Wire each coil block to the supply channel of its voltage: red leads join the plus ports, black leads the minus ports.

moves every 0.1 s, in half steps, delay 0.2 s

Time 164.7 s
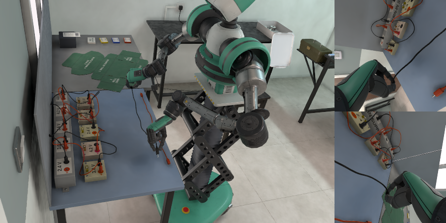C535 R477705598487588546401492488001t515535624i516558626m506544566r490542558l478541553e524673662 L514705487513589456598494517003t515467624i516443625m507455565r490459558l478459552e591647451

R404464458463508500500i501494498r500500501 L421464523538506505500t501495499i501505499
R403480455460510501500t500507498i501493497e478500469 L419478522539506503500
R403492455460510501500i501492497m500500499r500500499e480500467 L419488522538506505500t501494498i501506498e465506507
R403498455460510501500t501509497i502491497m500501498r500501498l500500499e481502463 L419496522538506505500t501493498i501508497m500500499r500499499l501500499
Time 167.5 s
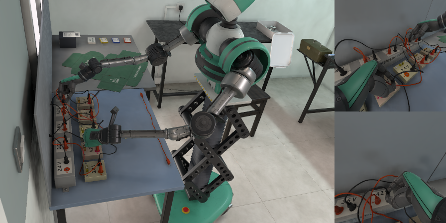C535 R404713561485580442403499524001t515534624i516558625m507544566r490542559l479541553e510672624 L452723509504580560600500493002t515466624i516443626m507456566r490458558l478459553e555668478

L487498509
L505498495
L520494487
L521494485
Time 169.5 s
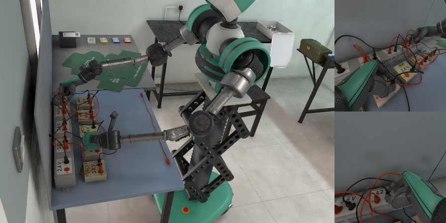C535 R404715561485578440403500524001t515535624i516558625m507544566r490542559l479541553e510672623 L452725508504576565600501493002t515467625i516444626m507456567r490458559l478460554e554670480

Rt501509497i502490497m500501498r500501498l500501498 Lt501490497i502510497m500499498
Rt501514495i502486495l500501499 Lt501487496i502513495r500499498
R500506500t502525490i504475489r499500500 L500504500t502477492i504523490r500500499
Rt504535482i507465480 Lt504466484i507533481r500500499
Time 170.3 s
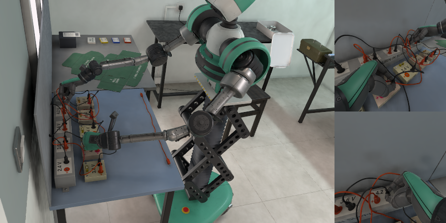C535 R404715561485578439403500524000t516536624i516556625m507545564r490543557l478542552e510672623 L451726508503576565600501493000t516465624i516445626m507455564r490458557l478459552e554670481

R498526499 L500528500
R499530502 L500528500
R499532502 L502532501
R499534502 L502534501
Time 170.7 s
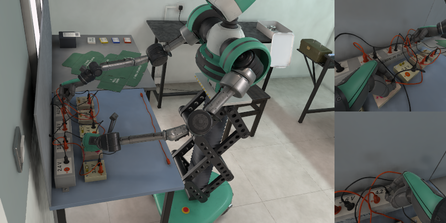C535 R404717561484578439403499524000t516536624i516556625m507545563r490543556l478542551e510671622 L451727508503576565600502493000t518465624i516445626m507455563r490457556l478458551e553670483

hold
R498526499
hold
hold
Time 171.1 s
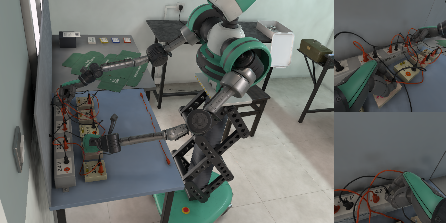C535 R404718561484577439403499524000t516536624i517556625m507545563r490543556l478542551e510672622 L451728508502576566600503493000t521464624i516445626m507455563r490457556l478458551e552670483

R498518499e499498504 L501518502
R498510499e498500508 L501510502e508498488
R498504499e500500506 L501502502e511496484
R500498500e501500504 L501494502
R500498500 L501494502
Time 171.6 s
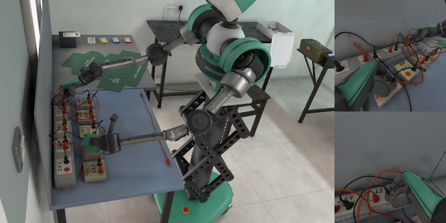C535 R404718561485578439403500524000t516536624i516556625m507545563r490543556l478542551e510672624 L451728508503576565600502493000t520464624i516445626m507455563r490457556l478458551e553669481

R500498500
Rt504534484i507467482
Rt504533485i506468483
Rt503525490i505475489m500500499r500501499l500501499
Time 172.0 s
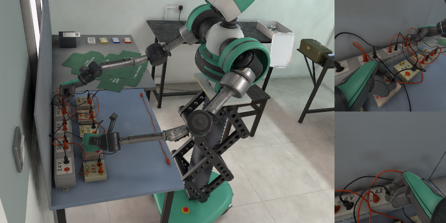C535 R404718561485578440403500524000t515536624i516556625m507545563r490543556l478542551e510671624 L451727508504576565600501493000t519464624i516445626m507455563r490457556l478458551e554669481

Rt502522491i504478490m499500500l500500499 Lt501467484i507534481m500500501
Rt501512496i502490495m500499505r500498502l500500502 L500500500t499481493i504519491m500502503r500501504l500500502
Rt500499499i500503499m500498510r500497507l501497505 Lt497497499i500501498m500503507r500504505l501503505
Rt500494500i499508500m500499507r500499507l501498506 Lt496503501i499494500m499501509r500502505l501503507
R500492500t500493500i499508500r500499504 L500496500t496504501i499494500m499499507
R500480500i499506500m500500502r500500502 L499488502i499495500r500500502l500500504
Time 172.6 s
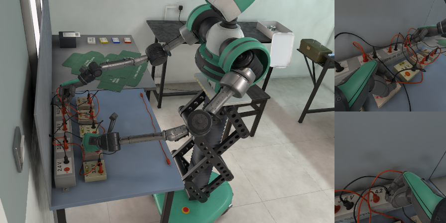C535 R404718561485578440403500524002t515534624i516559625m507543569r490541560l478540554e510671624 L451727508504576565600501493000t518465624i516443625m507458568r490460560l478460555e554669481

R500472500t500498500i499502500m500500502r500500502l500500502 L501480504m500500502r500500502
R502470501m500500502r500500502 L501476504i500499500m500500501r500500502
R502474501t500501500i500499500m500500502r500500502l500500502 L501480502t500500499i500501500r500500502
Rr500500502 Lr500500502
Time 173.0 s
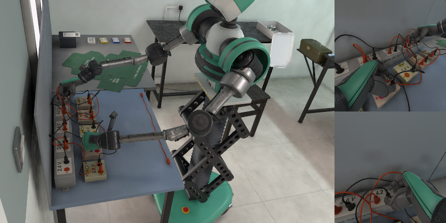C535 R404714561485578440403500524011t515529624i515565625m506543572r490541564l478540557e510671625 L451724509504576565600501493007t515469625i515438625m506456574r490460564l478461559e555669479

Rr500499501
Rl501499501
R500500500
Lt500498500i500503500
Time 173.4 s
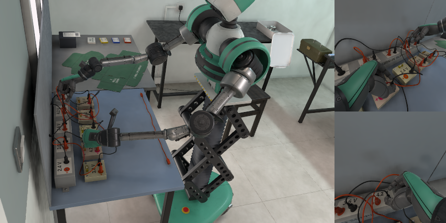C535 R404711561485578440403500524009t515529624i515565625m507543574r490540566l479539559e510671625 L451723509504576565600501493006t515469624i515438625m506456574r490460566l478461560e555668479

L502498501t500496500i500505500
L502496501
Lt500496500i500503500
L500500500t500499500i500502499
L502504499t501493498i501509497m500500499r500500499l501500499
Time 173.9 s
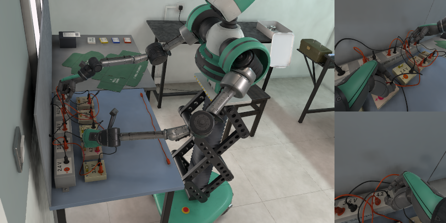C535 R404711561485578440403500524009t515529624i515565625m507543574r490540566l479539560e510671625 L452722509504576565600501493001t515465624i516443626m506456574r490460566l478461560e555668478

L504508499t501500500i500501500m500500501r500500501l501500500
L505512497t501493498i501507498m500500499r500500499l500500499
L502516499t501486495i502513494m500500497r500500497l500500497
L502514501t501482493i503518492
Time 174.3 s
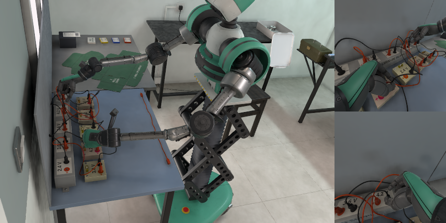C535 R404711561485578440403500524009t515529624i515565625m507543574r490540566l479539560e510671625 L452723509504576565600501493000t516463624i516445625m506456574r490460566l479461559e555669479

Lm500500497r500500497
Lm500500497r500500497l501499498
Lm500500497l501499498
Lm500500497r500500497l501499498
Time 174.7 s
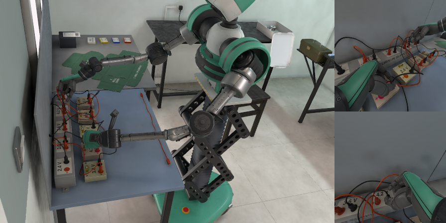C535 R404711561485578440403500524009t515529624i515565625m507543574r490540566l479539560e510671625 L452724509503576565600502493000t517462623i517447624m506456570r490460562l479461556e555669479

L502514499m500500497r500499497l500500498
L503516497
L505520495m500500497r500499498l500500498
L507530498
L507540498
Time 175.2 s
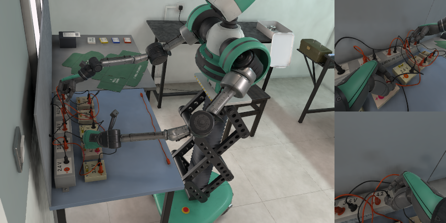C535 R404711561485578440403500524009t515529624i515565625m507543574r490540566l479539560e510671625 L452724508503576565600502493000t517462623i517447625m506456566r490459558l479460553e555669479

L508548500m500499498r499499499l500499499
L506544500
L508546500
L508538502r500499499
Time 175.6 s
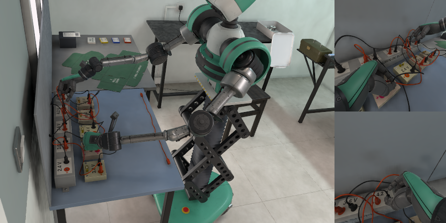C535 R404711561485578440403500524009t515529624i515565625m507543574r490540566l479539560e510671625 L452725508502575566600503494000t519463623i517447624m506455563r490458557l478459552e554669481

L508522502
L506506502t498485494i502513494m500500501r500499500
L506492502t498494498i500504498m500499503r500502502l500500502
L503484503t497504500i498493500m500503507r500502505l501503505
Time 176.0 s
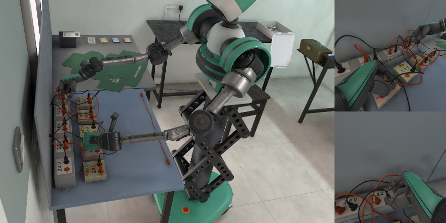C535 R404711561485578440403500524009t515529624i515565625m507543574r490540566l479539560e510671625 L452725508503575566600502493000t518462623i517447624m506455563r490458556l478459551e555669480

L503486503t498509501i498490501m500503508r500502509l501502504
Lt499510501i498489501m500501507l500501503
Lt500506501i499494501m500499504l500500502
hold
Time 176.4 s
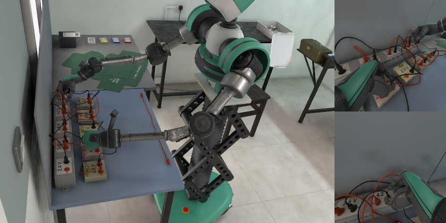C535 R404711561485578440403500524009t515529624i515565625m507543574r490540566l479539560e510671625 L452723508504576565600501493004t515467624i516439625m506458571r490460563l479461556e556669478

Lm500500501r500500501l501500502
Lm500500501
R501498502 L501494498t500499500l500500502
R504490509 L501470490
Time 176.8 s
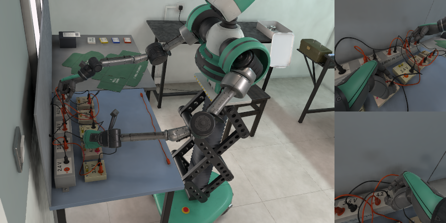C535 R404711561485578440403500524009t515529624i515565625m507543574r490540566l479539560e510671625 L452723508504576565600501493010t515471624i515435625m506457574r490460566l479461558e556669478

R507480519502500501500 L501442482498498499500l500500501
R517476528513498499500 L510426480488496499500
R530474532525494501500 L521426485476496497500e532460440
R545478532533490501500 L538440492466496496500
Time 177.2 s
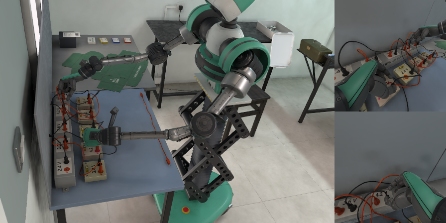C535 R405709564485579441403500524009t515529624i515565625m507543574r490540566l479539560e510672629 L452716506503577564600501494010t515471624i515435625m506457574r490460566l478461559e558666473

R557486535537490500500 L551460498462494495500
R569490543539490501500 L564478502462494495500
R582496548539490501500 L572488502462494495500
R590498555539490501500e528504570 L579496502462494495500
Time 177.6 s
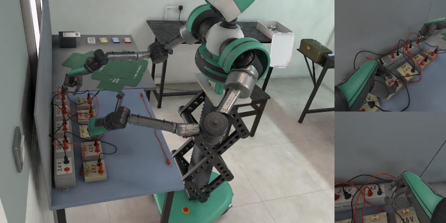C535 R414705571488591460402494518009t515529624i515565625m507543574r490540566l479539560e514674638 L461706504503590544600497498010t515470624i515435625m506457574r490460566l478461559e567658462

R594500556540490499500e527498572 L582498503460492495500
R596500559540490499500 L584498503460494493500
R596502557540488499500 L584500503460494493500
R594500556540488499500 L582500503460494493500
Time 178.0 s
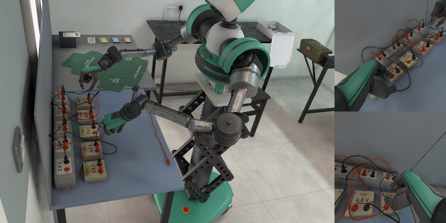C535 R432705583488598485401490509009t515529624i515565625m507543574r490540566l479539560e520675653 L477705503504598518600495504010t515470624i515435625m506457574r490460566l478461559e576653456

R594500556542490499500 L582502503460494495500
R596504557542490499500 L582504503460494495500
R596508559540490499500e526478553 L585508501460494493500
R596516559540490499500e527476551 L584514503460494493500
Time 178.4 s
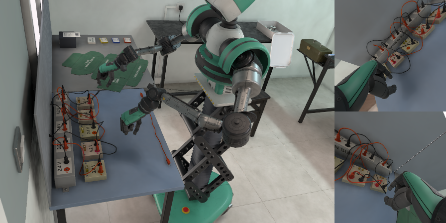C535 R451705595488599512401488499009t515529624i515565625m507543574r490540566l479539560e526673664 L494705502507599491599494510010t515470624i515435625m506457574r490460566l478461559e581652454

R596522559540490499500e529478546 L583524501460494493500
R596532557540490499500e530482540 L580534502460494493500
R594540556540490499500e530486534 L580542502460492493500
R589552553540490499500e531494523 L576552503460492493500
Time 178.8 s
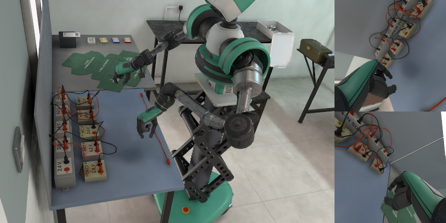C535 R471708608486592537401489488009t515529624i515565625m507543574r490540566l479539560e532668674 L511708501511593466599494516010t515470624i515435625m506457574r490460566l478461559e583655455

R580558548540492499500e528504512 L570560501460494493500
R568560538539492501500 L558564502460494493500
R554560530537492500500 L545562503462494495500
R536550519534492499500 L530550504468494497500e490550541
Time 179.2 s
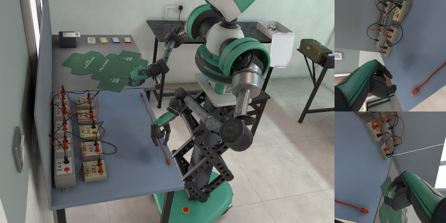C535 R488718619482579559402493480009t515529624i515565625m507543574r490540566l479539560e538668678 L526718501516580443597496522010t515470624i515435625m506457574r490460566l478461559e582664460

R524540511527492499500 L517540505474496497500e529566550
R513534506521494500500 L512536501478496496500e552566552
R508536502516496501500 L511538499483498495500e540550543
R502526501 L504526499
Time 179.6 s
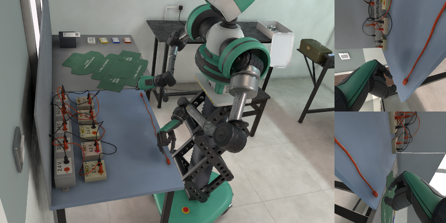C535 R495727623478564574404498473009t515529624i515565625m507543574r490540566l479539560e540673675 L531727501520566428596499526010t515470624i515435625m506457574r490460566l478461559e586676470

R500514500 L500514500
R500502500500500500500 L498504499500500500500
hold
hold
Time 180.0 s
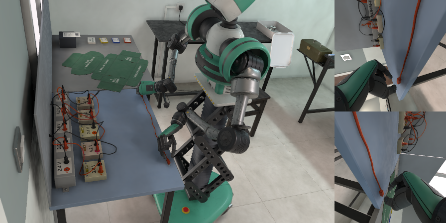C535 R495731624477559577404500472009t515529624i515565625m507543574r490540566l479539560e540674673 L532732501521561424596499527010t515470624i515435625m506457574r490460566l478461559e587679473

R500510500 L500510500
R500522500 L500522500
R500526500 L500524500
R500520500t500502500i500498500 L500520500t500498500i500503500
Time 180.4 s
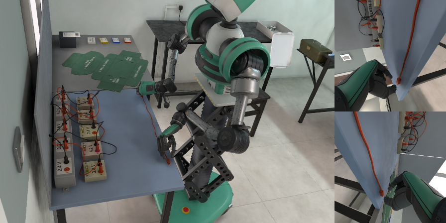C535 R495732624477559577404500472009t515529624i515565625m507543574r490540566l479539560e540675672 L532733501522561424596499527010t515470624i515435625m506457574r490460566l478461559e587680474

R500512500t500504500i500496500 L500512500t500495500i501505500
R502506501i500496500 L500508500i501505500
Rt500503500i500495500 Lt500496500i501505500
R500502500t500503500i501495500 Lt500496500i500505500
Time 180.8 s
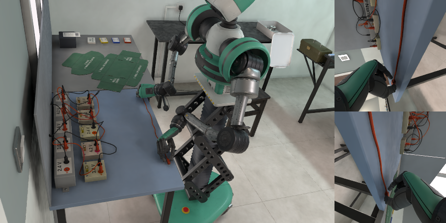C535 R495736624477559577404499472006t515532624i515562625m507543574r490540566l479539560e541676672 L532737501522561424596499527005t515468624i516439626m506456574r490460566l478461559e588681474

Rt500503500i501495500 Lt500501500i500506500
Rt500499500i500499500 Lt500497499i500504499
Rt501504498i501495498l500500499 Lt500492497i501507497m500500498r500499498l501500498
Rt501509497i501491496m500500497r500500498l500500498 Lt501493498i501504498m500500497r500500497
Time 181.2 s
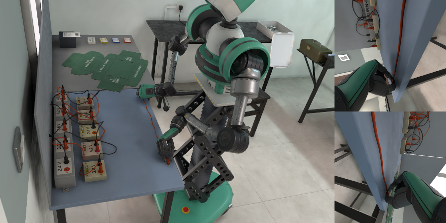C535 R495736624477559577404499472002t515534624i516558626m507543574r490540566l479539560e541676672 L532737501522561424596499527003t515467625i516442626m506456574r490460566l478461559e588681474

Rt501508498i501493498r500500497l501500497 Lt501493498i501505498m500500497r500500497l501500497
Rt500504499i500497499m500500497r500500497 Lm500500497r500500497
Rm500500497r500500497l501500497 Lm500500497r500500497l500500498
R500486500497500497500m500500497 L500486500503498503500
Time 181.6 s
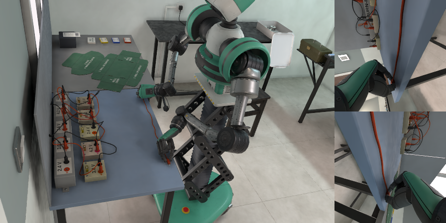C535 R495736624477559577404499472001t515534624i516557625m507544571r490540563l479539557e541676672 L532737501522561424596499527001t515465624i516442626m506456571r490460563l479461557e588681474

R498462499490498493500m500500497r500501498l500501498 L498462499510496507500m500500497r500499498l500499498
R493436494480496490500 L491436493519494512500
R488416484471494485500 L481416488527492516500
R480406469467494484500t501505499i501495499m500500499r499501499l500501499e476446535 L466406482530490519500e506458456
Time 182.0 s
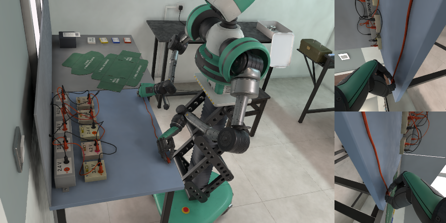C535 R495732623478564574404501471001t515534624i516558625m507544568r491540561l479539555e540672676 L532732501521565427596501529001t515465624i516442626m507456568r490459561l479460555e589678471

R469404456467494484500t501506498i501494498m500501498r499501498 L451404475532490520500t501493498i501507498r500499499e499454458
R462408443469494485500t501507498i501493497m500500497l500501498 L436408469530490519500t501492498i501508498m500500499r500499498l500499499e494458463
R459416434471494485500t500504499i500496499m500500498r500501498 L428414467528492518500t501494499i501506499
R456424427471494485500r500501499 L421422465528492518500i501506498r499500500
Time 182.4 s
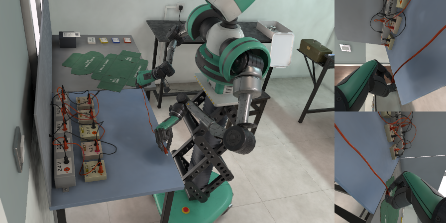C535 R491714616483581557406504466001t515534624i516557625m507544566r490541559l479541554e535663680 L524714497516582445593506536001t515465624i516442626m507456567r490459560l479460554e590669463

R454434420469494485500m500500501r500501500l500500501 L414432461528492518500l500501500
R451448415469494485500r500500501 L406446456528490518500
R449464408467494484500 L401462453530490519500t501493498
R446478405465492484500t501504499 L397478452534490520500t501492498i501508498l501500500e480492498
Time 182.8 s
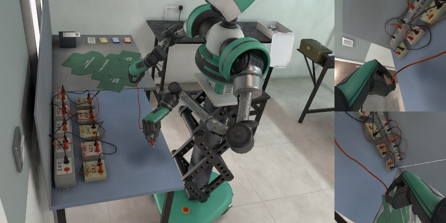C535 R482700600490592538408506461002t515534624i516558626m507544565r490542558l478541553e527667672 L507700490508592462590510543001t515465625i516442626m507456566r490459559l478459553e586665460

R445490403465492484500i501495498 L395490451533490522500t501491497i501509497m500500499r500499499l501499499e477496502
R443496402465494484500t501505499i501494498 L395498453533490522500t501490497i501510497m500499498r500499498
R443500402463494483500t501507498i501493497m500500499r500501499l500500499 L395502453533490522500t501489496i502511496m500499498l500499498
R442502404463494483500t501508498m500501498r500501498l500500498 L395502451533490522500t501487496i502512496m500499498r500499498
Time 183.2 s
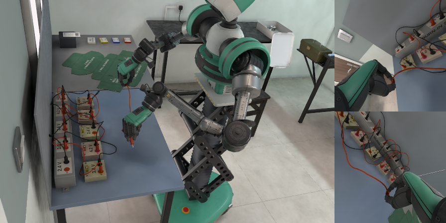C535 R471696580501599516411508455002t515534624i516557625m507544566r490542559l478541554e520672658 L486696482497599485585510552001t515465624i516443626m507456566r490458559l479459553e581664461

R442502404463494483500t501509497i501492497 L395504451533490522500t501488496r500499498
R443506402465494484500t501510497i501491497m500501498r500501498 L397506454533490522500
R443512402465494484500l500501499 L397510454531490521500m500500499
R445524407465494484500 L401518455531490521500
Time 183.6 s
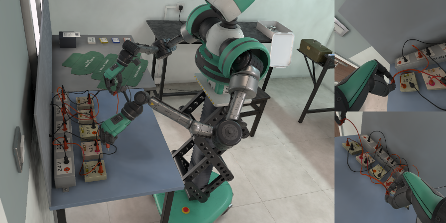C535 R460696559513599491414507449001t515535624i516557625m507545564r490543557l478541552e515675643 L464696473484598508580508560001t515465624i516443626m507455564r490457556l478458551e572667466

R448536414465494484500i502490497 L406526458531490521500
R454548427465494486500 L421534465531488521500
R463558441465494486500 L435542471531488521500
R472570459470496487500 L454550479526490518500
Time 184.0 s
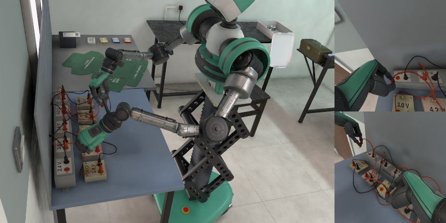C535 R450701539526591469417505444001t515535624i516557625m507545563r490543556l478542551e512675628 L443699465469591528574505567001t515465624i516443626m507455563r490457556l478458551e560667473

R482578474478498490500 L470556487519494514500
R491578487487500494500 L485554494510496507500
R497570497494500498500 L496546499
R499548502 L499530502
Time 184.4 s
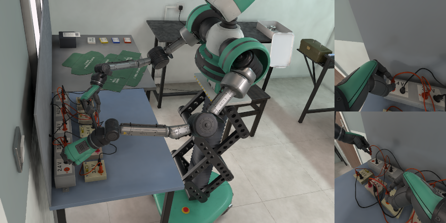C535 R445713530536581453420501440001t515535624i517557625m507545563r490543556l478542551e513675619 L434708461457580541570500572001t515465624i516443626m507455563r490457556l478458551e554667478

R501524502 Lt501492498i501509497
Rt501508498i501491497 Lt501495499i501506498m500501501r500500501
Rt500505499i500494498 L502500501500500500500m500501502r500501502l501501501
Rt500504499i500496499m500499501r500499501l501499501 Lt501494498m500501503l501501502
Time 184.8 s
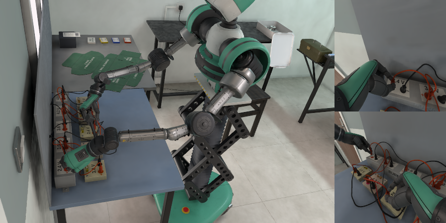C535 R445722530536580452420500440001t515535624i517557625m507545563r490543556l478542551e514675617 L433713461457580541569500572001t515465624i516443626m507455563r490457556l478458551e554668479

Rm500499502r500499502l501499502 Lt501493498i501505498r500501502
R499500502i501495499m500499503 L500500500
R499502504495500496500r500499502 L500502500503500503500
R497506503490500493500 L500504500505500504500
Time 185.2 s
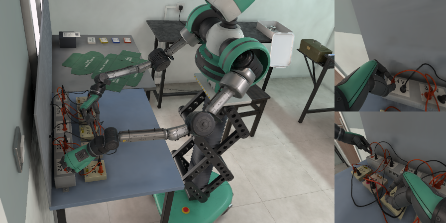C535 R445722530536580452420500440002t515534624i516558626m507545564r490542558l478541552e514676617 L434713461457580541569500572001t515465624i516442626m507456566r490458559l479459553e554668479

R499508504 L501506498
R499508502 L500506500502500501500
R499512502 L500510500
R500514500501502498500 L500514500
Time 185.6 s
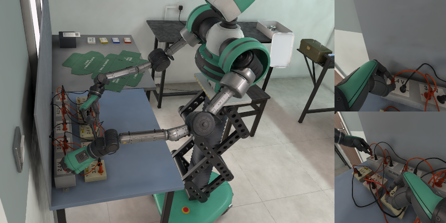C535 R444723531538577449420500440002t515534624i516557626m507544566r490541559l478541553e514675616 L433714461455578543569499572001t515465624i516442625m507456566r490458559l479459553e554668479

R502512501 L500510500
Rt500506499i501493498l500500501
Rt500508498i501492497r500501499 Lt501493498i501507498
Rt500509498i501491497m500500499r499501498l500500499 Lt501492498i501508498r500500499
